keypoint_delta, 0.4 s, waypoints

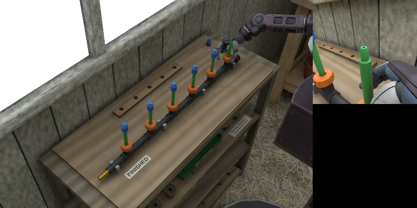R 287 988 1154, -26 71 -66, -93 0 36, 43, tips 13 9 105, 20 65 105, 5 66 105, -9 34 55, -18 33 50. Base. Camera 1960, 0 74 67, 100 -1 0

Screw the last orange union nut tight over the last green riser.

R532501505483499505517499492t500505499i500499500m500500500r500500500l500500500 B500500501
